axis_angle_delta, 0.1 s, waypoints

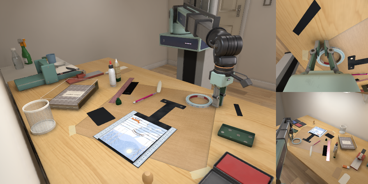R 523 551 16, 0 0 -100, 99 -15 0, 13. Camera 1151 822 382, -56 -70 -44, -76 64 -5

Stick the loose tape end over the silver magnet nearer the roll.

position: -0.6 -0.5 0.0; rotation: 0.59 -0.05 0.80 0.8
